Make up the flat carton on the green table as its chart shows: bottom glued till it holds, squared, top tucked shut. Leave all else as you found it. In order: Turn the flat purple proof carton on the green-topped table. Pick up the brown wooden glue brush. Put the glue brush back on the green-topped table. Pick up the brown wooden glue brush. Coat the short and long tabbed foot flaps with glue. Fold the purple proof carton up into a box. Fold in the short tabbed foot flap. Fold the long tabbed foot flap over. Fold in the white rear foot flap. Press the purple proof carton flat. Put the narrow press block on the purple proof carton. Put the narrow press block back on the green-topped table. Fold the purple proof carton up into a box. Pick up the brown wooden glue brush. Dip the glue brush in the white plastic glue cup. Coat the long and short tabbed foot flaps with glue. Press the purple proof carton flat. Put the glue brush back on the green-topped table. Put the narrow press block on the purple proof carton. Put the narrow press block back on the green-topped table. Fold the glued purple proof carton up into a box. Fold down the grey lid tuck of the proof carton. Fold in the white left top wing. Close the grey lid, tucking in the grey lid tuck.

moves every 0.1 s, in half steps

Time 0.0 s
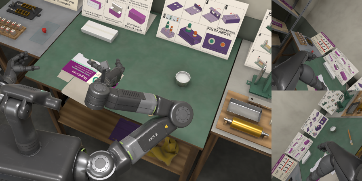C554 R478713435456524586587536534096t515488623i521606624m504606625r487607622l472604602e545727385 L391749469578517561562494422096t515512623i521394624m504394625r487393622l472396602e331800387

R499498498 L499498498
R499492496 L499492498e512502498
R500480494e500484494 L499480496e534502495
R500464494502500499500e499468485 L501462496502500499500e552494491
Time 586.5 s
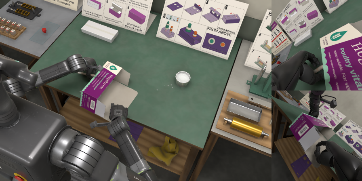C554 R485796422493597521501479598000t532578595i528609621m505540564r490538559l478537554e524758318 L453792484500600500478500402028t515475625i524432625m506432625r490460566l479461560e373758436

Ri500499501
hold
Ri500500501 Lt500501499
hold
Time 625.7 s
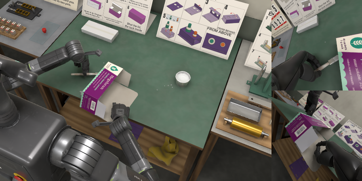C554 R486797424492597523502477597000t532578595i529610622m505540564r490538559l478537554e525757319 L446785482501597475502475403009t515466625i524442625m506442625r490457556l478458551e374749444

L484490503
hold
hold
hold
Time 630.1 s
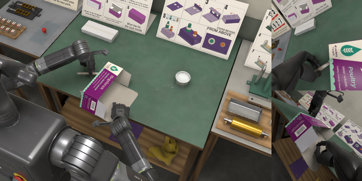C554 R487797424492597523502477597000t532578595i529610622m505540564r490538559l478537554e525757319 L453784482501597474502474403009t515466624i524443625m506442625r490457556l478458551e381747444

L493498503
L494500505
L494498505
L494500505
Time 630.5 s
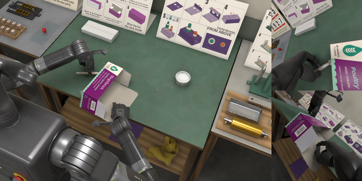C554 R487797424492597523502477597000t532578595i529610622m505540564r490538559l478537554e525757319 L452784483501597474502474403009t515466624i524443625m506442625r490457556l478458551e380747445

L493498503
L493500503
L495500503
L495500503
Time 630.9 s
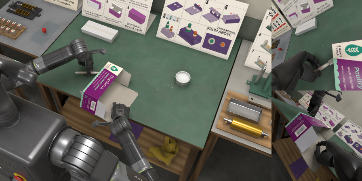C554 R487797424493597523502477597000t532578595i529610622m505540564r490538559l478537554e525757319 L451785484500597474502474403009t515466624i524443625m506442625r490457556l478458551e379747445

L495498503
Ri497495501 L491496500
L488492494
L480492496
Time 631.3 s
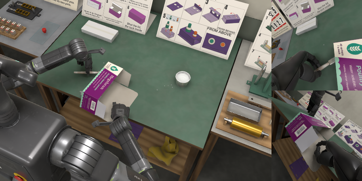C554 R486797424492597523502477597000t532578595i529610621m505540564r490538559l478537554e525757319 L450784483500597474502474403009t515466624i524443625m506442625r490457556l478458551e377748445

L470492501
Ri498494502 L461494507t503488497
L462494509
Ri498493503 L472496507
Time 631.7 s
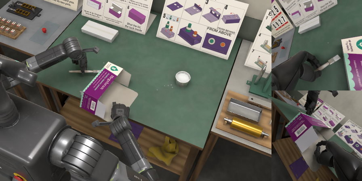C554 R486797424493597523502478597000t532578595i529610621m505540564r490538559l478537554e525757319 L443783484501597475502475403009t516466625i524442625m506442625r490457556l478458551e372748445

hold
hold
Ri498495502
hold
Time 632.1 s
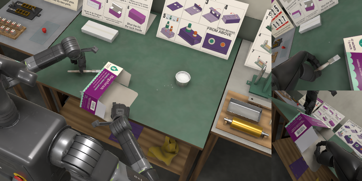C554 R486797424493597523502477597000t532578595i529610622m505540564r490538559l478537554e525757319 L442783484500597474502474403008t516466625i524442625m506442625r490457556l478458551e370748445

hold
hold
hold
R502504499 L495486498508510498500
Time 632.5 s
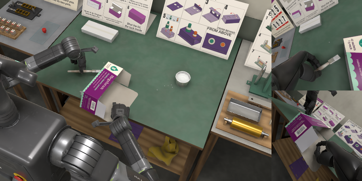C554 R486797424493597523502477597000t532578595i529610621m505540564r490538559l478537554e525757319 L442783484500597475502475403008t516466625i524442625m506442625r490457556l478458551e370748445

R499498498 L490472494519520498500
R499494498 L485462492525528497500
R499488498 L486460489525530497500
R501468497 L491458491522532496500
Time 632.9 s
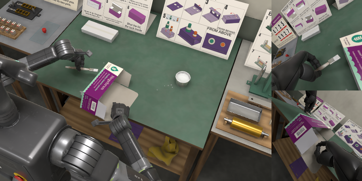C554 R486796424493597521502479598000t532578595i527606623m505540564r490538559l478537554e525757319 L440776484499599490484490402008t516466625i524442625m506442625r490457556l478458551e363747445

R507444492 L501456493521532497500
R526420481i501502499 L515452495516534497500
R547410464i502505498 L530450497510536498500t501488496m500503499
R563408455 L544448499504538498500
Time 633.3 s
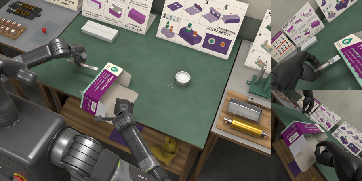C554 R492781419493598521503479598000t532578595i528608622m505540564r490538559l478537554e531750317 L443767483500600500462500407008t515465625i524442625m506442625r490457556l478458551e360745447

R572414455 L554448501502540499500
R584426458 L559446503500540500500e535464528
R593440462 L559446503500540500500
R603452464 L557446504500538500500
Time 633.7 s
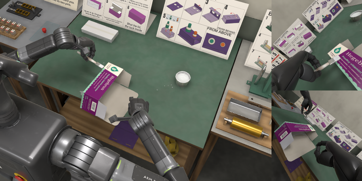C554 R509768411493598521502479598000t532578595i529609621m505540564r490538559l478537554e543726307 L454758484499600500439499421008t515465624i524442625m506442625r490457556l478458551e366738452

R609458468 L553450504499536498500
R610464470 L534466502499524498500
R604466472
R569476483e494408496 L500496500
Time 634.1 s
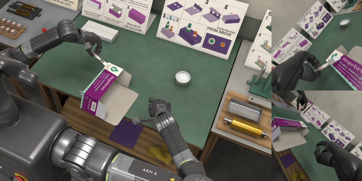C554 R529762406493598521502479598000t532578595i529610621m505540564r490538559l478537554e545693301 L461752484500600500429499430008t515465624i524442625m506442625r490457556l478458551e372734454

hold
L497498499502500499500
R497498499
hold
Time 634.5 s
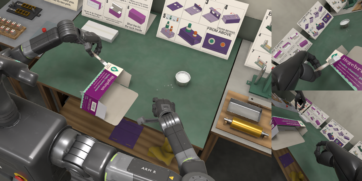C554 R531761405493598521503479598000t532578595i529610621m505540564r490538559l478537554e545689300 L461752484500600500429500430008t515465624i524442625m506442625r490457556l478458551e371734454

L496498502
B501498500
B503491500
B506481500
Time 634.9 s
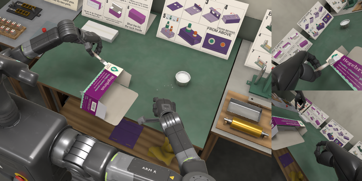C554 R532760405493598521502479598000t532578595i529610621m505540564r490538559l478537554e546689300 L462752484500600500429500430008t515465624i524442625m506442625r490457556l478458551e373734454

B509470500
B512460500
B515452500
B517446500
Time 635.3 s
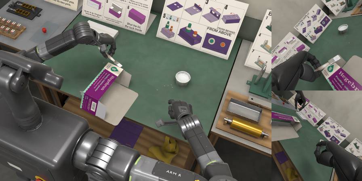C554 R551761402493598521503479598000t532578595i529610621m505540564r490538559l478537554e562689298 L480752481500600500429500430008t515465624i524442625m506442625r490457556l478458551e388734451

B519441500
B519439500
B519441500
B518443500
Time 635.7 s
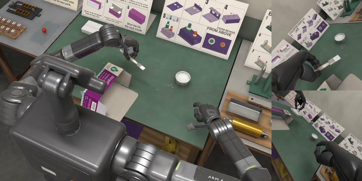C554 R577761399493598521503479598000t532578595i529610621m505540564r490538559l478537554e587689294 L506752478500600500429500430008t515465624i524442625m506442625r490457556l478458551e414734448

B517448500
R494496501 B514454500
B512461500
B509471500
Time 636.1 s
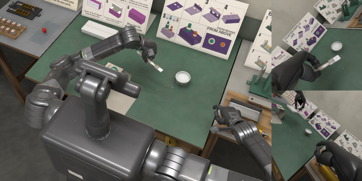C554 R596761396493598521503479598000t532578595i529610621m505540564r490538559l478537554e607689292 L525752475500600500429500430008t515465624i524442625m506442625r490457556l478458551e433734445

B506481500
hold
hold
hold
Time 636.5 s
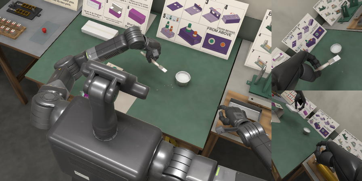C554 R598761396493598521502479598000t532578595i529610621m505540564r490538559l478537554e612689291 L527752475500600500429500430008t515465624i524442625m506442625r490457556l478458551e438734444

hold
hold
hold
hold
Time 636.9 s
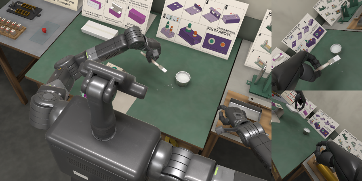C554 R599761396493598521503479598000t532578595i529610621m505540564r490538559l478537554e612689291 L528752474500600500429500430008t515465624i524442625m506442625r490457556l478458551e439734444

hold
L496498500
hold
hold
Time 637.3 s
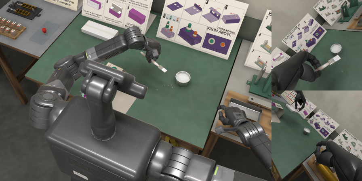C554 R598761396493598521502479598000t532578595i529610621m505540564r490538559l478537554e612689291 L528752475500600500429500430008t515465624i524442625m506442625r490457556l478458551e439734444

L539512499500502500500
L577528499500504500500
L607538496500506500500
L607538498500506500500t503488496i498507498m500504498
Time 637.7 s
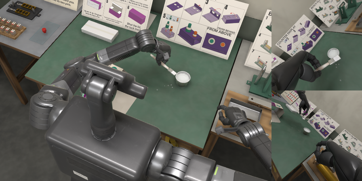C554 R599761396493598521503479598000t532578595i529610621m505540564r490538559l478537554e612689291 L542757474500600500427499432008t515465624i524442625m506442625r490457556l478458551e449734443

L607536498500508500500
L606538498502508499500
L599540499502506499500
L592542498501506497500
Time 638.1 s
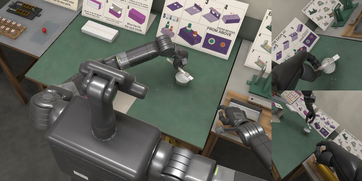C554 R599761396493598521503479598000t532578595i529610621m505540564r490538559l478537554e612689291 L562765474499600499424499435008t516465624i523441626m507442625r490457556l478458551e467732438

L564542499e559482479
L534542497e527486492
L509544500e505490502
L500542500t501489497e499498503
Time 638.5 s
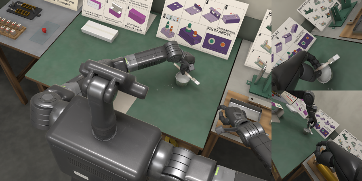C554 R599761396493598521503479598000t532578595i529610621m505540564r490538559l478537554e612689291 L569774474500600500423500436008t516465624i523441626m507442625r490457556l478458551e475729436

L496528502e498500501
hold
hold
hold
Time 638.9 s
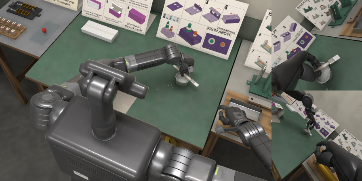C554 R599761396493598521503479598000t532578595i529610621m505540564r490538559l478537554e612689291 L569777474500600500423500436009t516465625i523442626m507442625r490457556l478458551e474729436

L497498499
hold
hold
L495496498
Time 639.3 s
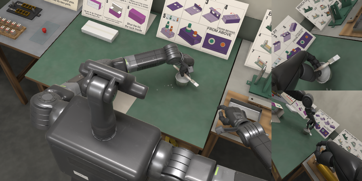C554 R599761396493598521503479598000t532578595i529610621m505540564r490538559l478537554e612689291 L569777474500600500423500436009t516465625i523442626m507442625r490457556l478458551e474729436

hold
hold
hold
hold
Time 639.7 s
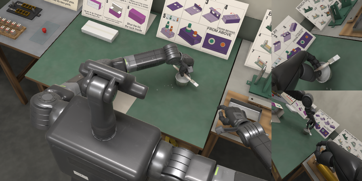C554 R599761396493598521503479598000t532578595i529610621m505540564r490538559l478537554e612689291 L569776474500600500423500436009t516465625i523442626m507442625r490457556l478458551e474730436

L496504497
L496508495
L494512496
L496508500
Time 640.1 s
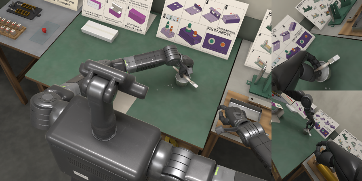C554 R599761396493598521503479598000t532578595i529610621m505540564r490538559l478537554e612689291 L568778473500600500423500436009t516465625i523442626m507442625r490457556l478458551e473730436

L497504499
hold
hold
hold
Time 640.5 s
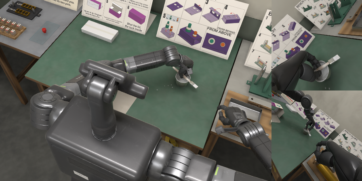C554 R599761396493598521503479598000t532578595i529610621m505540564r490538559l478537554e612689291 L568779473500600500423500436009t516465625i523442626m507442625r490457556l478458551e473731436

L498498501t501490497m499503499
L498500501t500492498i499506498m500502500
L497502499t500494498i499505498m500501500
L497502499t501495499r500501501l501500501
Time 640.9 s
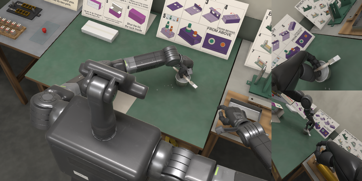C554 R599761396493598521503479598000t532578595i529610621m505540564r490538559l478537554e612689291 L569779473500600500423500436009t515466625i523442625m507441626r490457556l478458551e474731436

L497504499i500504499r500501502l501501502
Lt501496499i500503499r500501503
L497506499l501501502
L496508500r500501502l500501502
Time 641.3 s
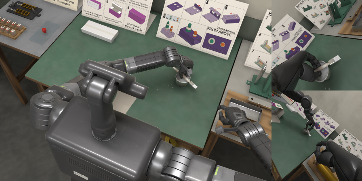C554 R598761396493598521503479598000t532578595i529610621m505540564r490538559l478537554e612689291 L569780473500600500423500436010t515466625i524442625m507441625r490458559l479460553e474731436

Lm500501500r500501502
L496506500t501496499i500502500l500500502
Lr500500501
hold
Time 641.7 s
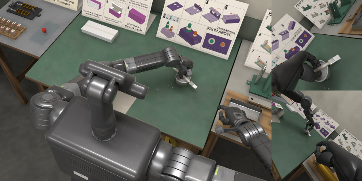C554 R599761396493598521503479598000t532578595i529610621m505540564r490538559l478537554e612689291 L568781473500600500423500436010t515467625i524442626m507441626r490459561l478460556e474731435

L497502499r500500501
Li499502499
hold
Lt501493498i499504499m499503499
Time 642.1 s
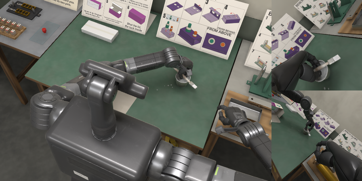C554 R599761396493598521503479598000t532578595i529610621m505540564r490538559l478537554e612689291 L568781473500600500423500436009t515466625i524442625m507441626r490459562l478460556e474732435

Lt502488496i499506498m499505497r500500498l501500499
Lt502487496i499507498r500500497l501499498
Lt502487496m500505497
Lt500493498m500503499r500499497l500500498
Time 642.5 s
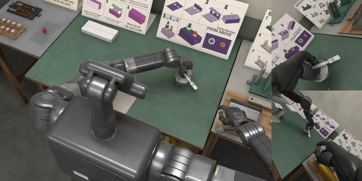C554 R599761396493598521503479598000t532578595i529610621m505540564r490538559l478537554e612689291 L568781473500600500423500436000t516456622i523446624m506446623r490459559l479459554e474732435

L498496501l500500498
Lt500499500i500501499m500500501r500499498
Lt499502501i500501500m500498501l500499499
L497496499
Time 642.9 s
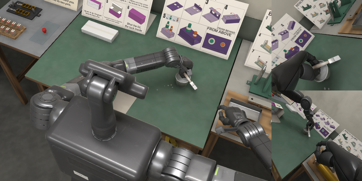C554 R599761396493598521503479598000t532578595i529610621m505540564r490538559l478537554e612689291 L568781474500600500423500436000t516457623i523446625m506446624r490458557l478459552e474732435

Lr500500501l500500501
Lt500503502i500500501m500499502r500502509l501503508
Lt500502502i500502501r500502506l500502505
L497498499t500508501i500493500m500495501l500501503
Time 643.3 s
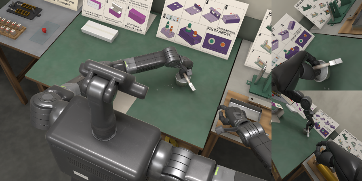C554 R599761396493598521503479598000t532578595i529610621m505540564r490538559l478537554e612689291 L568781473500600500423500436001t515461625i524446626m506444626r490460564l478461558e474732435

L497500499t500504500i500496500m500498500r500500502l500500502
L497502499t500505500i500494500m500496500
Lt500505500i500495500m500496500r500500502
Lt500504500
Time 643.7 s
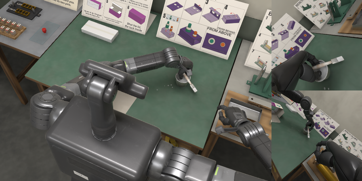C554 R599761396493598521503479598000t532578595i529610621m505540564r490538559l478537554e612689291 L568781474500600500423500436013t515467625i523439625m506439625r490460566l478461559e474732435

hold
hold
hold
Lt500503500i500497500m500497500
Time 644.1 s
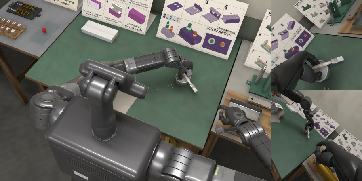C554 R599761396493598521503479598000t532578595i529610621m505540564r490538559l478537554e612689291 L568781473500600500423500436016t515469624i523437625m506438625r490460566l478461559e474732435

hold
hold
hold
L497496499m500498500
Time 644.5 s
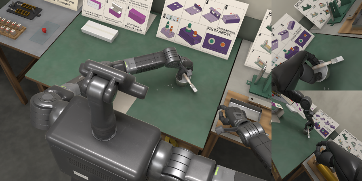C554 R599761396493598521503479598000t532578595i529610621m505540564r490538559l478537554e612689291 L568781473500600500423500436022t515472625i523435625m506435625r490460566l478461559e474732435

L497494499
L497492499
L498492501m501500500
L497492499m500501500
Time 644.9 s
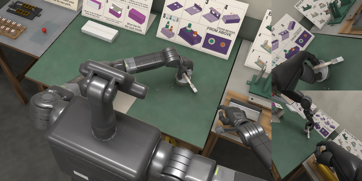C554 R599761396493598521503479598000t532578595i529610621m505540564r490538559l478537554e612689291 L568780474500600500423500436022t515472624i523435625m506434625r490460566l478461559e474732435

hold
L497496499
hold
hold
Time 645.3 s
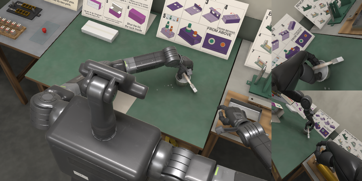C554 R599761396493598521503479598000t532578595i529610621m505540564r490538559l478537554e612689291 L568780473500600500423500436022t515472624i523435625m506435625r490460566l478461559e474731435

Lt500496500i500503500m500503500
Lt500497500i500501500m500501500
Lt501494498i500503499m500503499r500500498l501500498
Lt500499500i500501500m500501500r500500501l501500500
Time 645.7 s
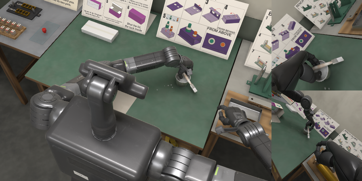C554 R599761396493598521503479598000t532578595i529610621m505540564r490538559l478537554e612689291 L568780473500600500423500436014t515467624i523437625m506437625r490460565l479461559e474731435

Lt500497499i500502499m500502499r500500499
Lt500497500i500502500r500499498l500499498
Lt500501500i500499500m500499500r500500501l500500501
Lt500499500i500501500m500501500r500500501l499500500
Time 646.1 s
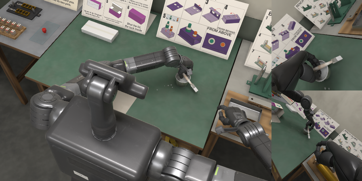C554 R599761396493598521503479598000t532578595i529610621m505540564r490538559l478537554e612689291 L568780473500600500423500436013t515466624i523438625m506438624r490460565l479461559e474731435

Lt500502501i500501501m500501501r500500502l500500502
Lt500499500i500500501m500499500
Lt500496499i500502500m500501500r500500498l501500498
Lt500501500i500501499m500501500r500501500l500501500
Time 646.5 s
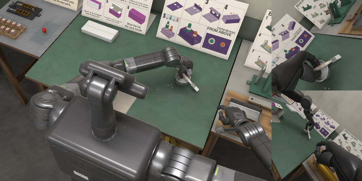C554 R599761396493598521503479598000t532578595i529610621m505540564r490538559l478537554e612689291 L568780473500600500423500436010t515464624i523440625m506439625r490460565l479461559e474731435

Lt500499501i500504500m500502501r500500501
Lt500499501m500504501l500500501
Lt500499500i500501500m500501500
Lt500494498i500503499m500504499r500500497l501499498
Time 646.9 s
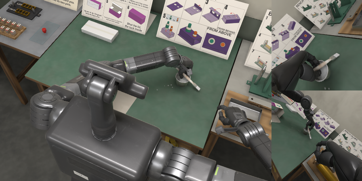C554 R599761396493598521503479598000t532578595i529610621m505540564r490538559l478537554e612689291 L568780473500600500423500436007t515464624i523442625m506441625r490460566l479461559e474731435

Li500503499l501500497
Lt500495499m500503499r500500497
Lr500500497l500500498
Lr500500497l500500498
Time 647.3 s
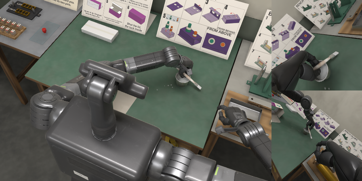C554 R599761396493598521503479598000t532578595i529610621m505540564r490538559l478537554e612689291 L568780473500600500423500436000t515459623i524445625m506444624r490460562l479461556e474731435

Ll500499498
Lt500498500i500501500r500499498
Ll500499499
L500498496496502497500m500501500l500499499
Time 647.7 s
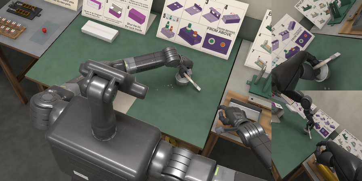C554 R599761396493598521503479598000t532578595i529610621m505540564r490538559l478537554e612689291 L568780473500600500423500436000t515458623i524445625m506445624r491459560l479460554e474731435

L503496492493502494500i500502500r499499499
L505498491491504491500i500501500
L505498491491504491500l500500501
L505498491489504492500r500500501
